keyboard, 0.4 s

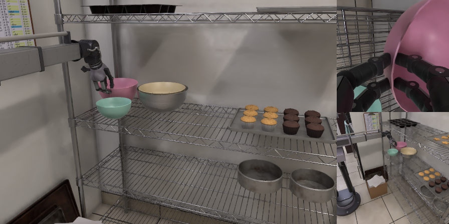R -301 347 1361, 16 86 48, 28 -50 82, 0, tips 19 -7 146, 18 8 147, -18 8 146, -18 -7 146. Camera 448, 0 32 95, 100 1 0

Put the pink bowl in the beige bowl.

> r22 w1
